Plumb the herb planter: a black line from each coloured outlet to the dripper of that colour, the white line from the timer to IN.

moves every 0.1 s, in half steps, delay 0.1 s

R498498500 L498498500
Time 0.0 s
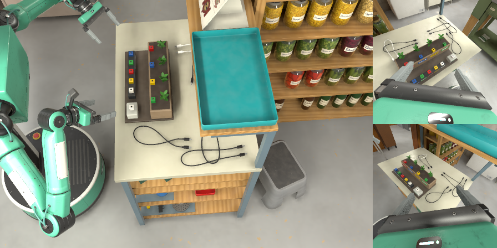C561 R416818441563556554575472440110e375853347 L410836546561567458439506421110e336854632

B504499500
B514497500
B527493500
B539490499
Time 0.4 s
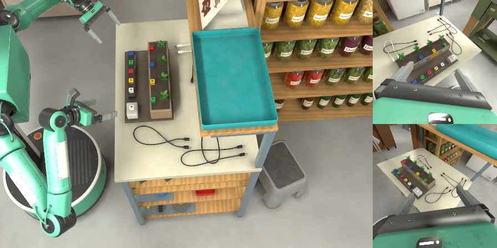C561 R418817441563556553575472440110e377853347 L413836546561567458439507421110e339854632

B548487499
B553487499
B554486500
B550487500
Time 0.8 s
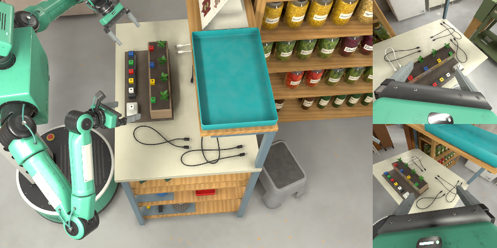C561 R441818438563557553575473440110e396853345 L436836543561567458438506421110e359854630

R492496501 B543489500
B533492499
B520495499
hold
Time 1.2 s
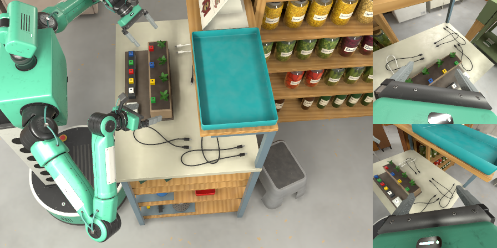C561 R458818436563557553575473440110e415853342 L453836541561567458438506422110e378854628

hold
hold
hold
hold
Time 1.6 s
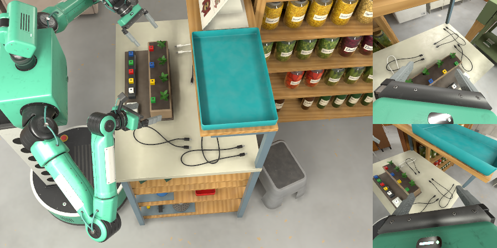C561 R457818436563556553575472440110e417853342 L452836541561567458438507422110e380853628

hold
hold
hold
hold
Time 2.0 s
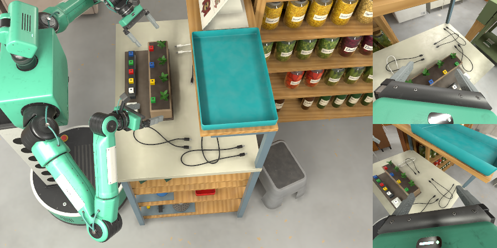C561 R458818436563557553575472440110e417853342 L453836541561567458438506422110e380854628

hold
R507512507501504506460
R518528517504508515460
R530554529506518529460
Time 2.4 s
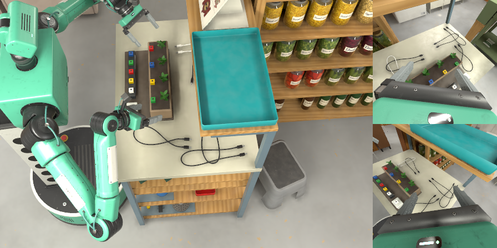C561 R459819436563557553575474439095e417853343 L453836541561567458438506422110e380854628

R539578536505528543460
R537594536504534551469
R532602529504538551500
R525608520501544547500e518516529
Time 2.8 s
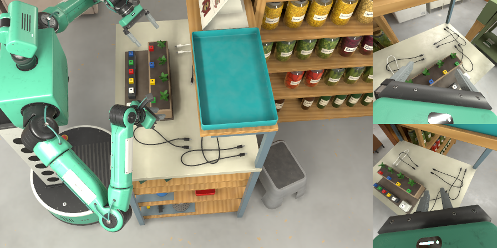C561 R467837444551574544565501424029e425858352 L453836541561567458438506422110e380854628

R520614515496548540500e513514522
R521616509492552525500e510506516
R523620506488552512500e505516517
R527618498486552500500e499532522
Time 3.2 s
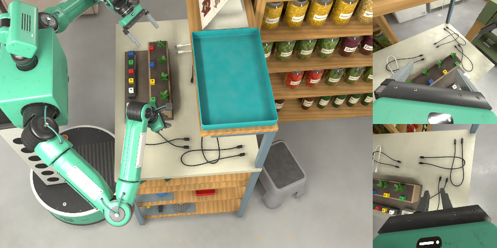C561 R472858447542586527537511408029e428861357 L453836541561567458438506422110e380854628

R527618494487550490500e490550527
R528616492489544482500e490534513
R526610490491536478500e489524506
R522582491494522485500e490520502
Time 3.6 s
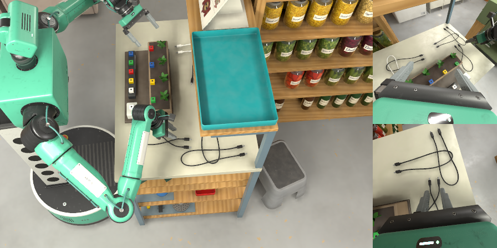C561 R479887446554584500498501400029e427868361 L453836541561567458438506422110e380854628

R513554496499508494500
R507524497
hold
hold
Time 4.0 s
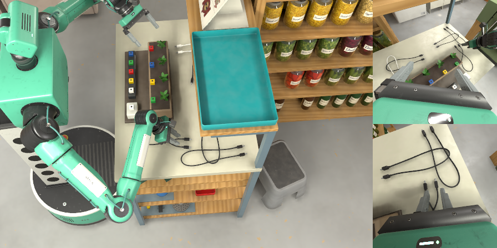C561 R482897445557582495492500400029e425872361 L453836541561567458438506422110e380854628

hold
R498498500
hold
hold
R496496499
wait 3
R509506497500500500494
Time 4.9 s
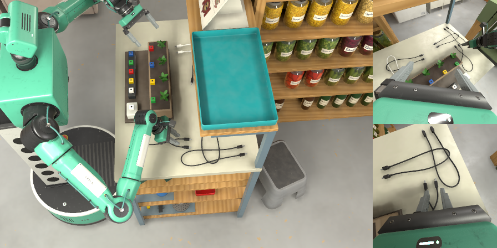C561 R482897445557582495492500400029e425872361 L453836541561567458438506422110e380854628

R519516495
R530532492
R534544491
R527550494
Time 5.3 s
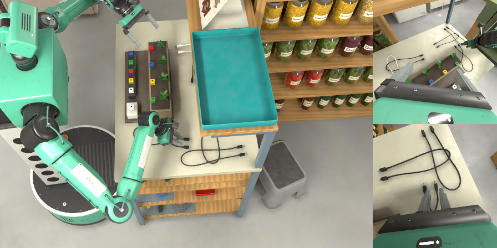C561 R486900445557582495492500400023e424872361 L453836541561567458438506422110e380854628

R515548496
R504536499
R498522500
R498510498
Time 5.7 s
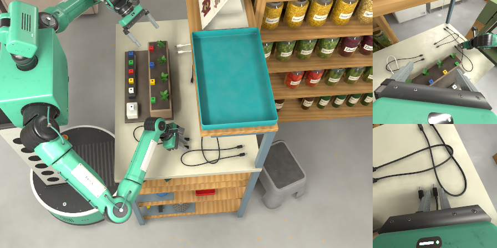C561 R490910444557582495492500400023e422875361 L453836541561567458438506422110e380854628

hold
R498500498500502500500
hold
hold
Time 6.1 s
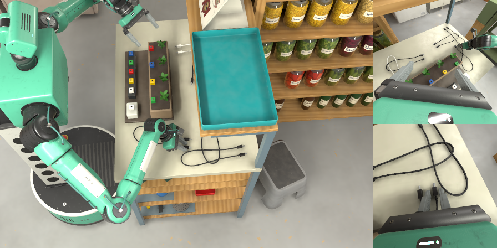C561 R490912444557582495491500400023e422875361 L453836541561567458438506422110e380854628

R500494498
R502490498
hold
R498494500
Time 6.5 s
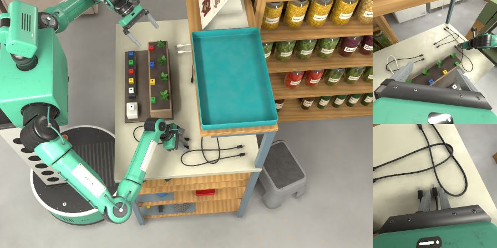C561 R490911444557582495491500400023e422875361 L453836541561567458438506422110e380854628

hold
R498496500500500500477
hold
hold
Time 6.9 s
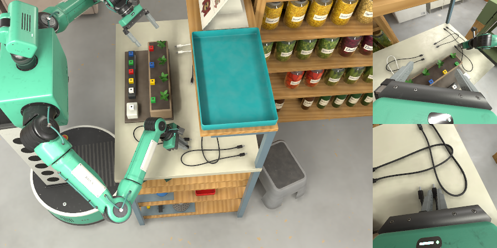C561 R490910444557582495491500400011e422875362 L453836541561567458438506422110e380854628

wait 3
R498492498
R498478498
R500464500
R498456500
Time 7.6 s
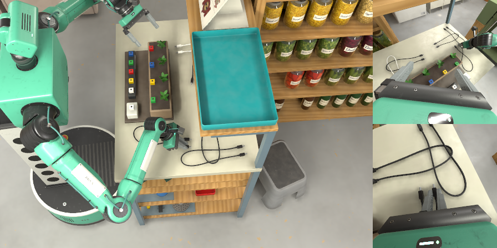C561 R490908444557582495491500400011e423874361 L453836541561567458438506422110e380854628

R498462500
R498478500
hold
hold
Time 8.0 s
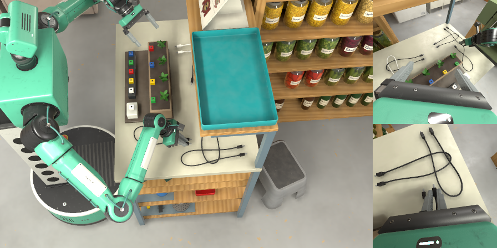C561 R490902444557582495491500400011e425872362 L453836541561567458438506422110e380854628

R498480500
R498460502498496500500
R490444511488478498500
R482438522476458498500
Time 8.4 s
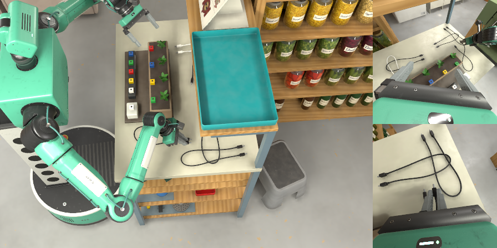C561 R490898444557582495492499400011e426871362 L453836541561567458438506422110e380854628

R477442529466444497500
R477450533462438496500
R474458534460436494500
R474464534460438494500e529452507
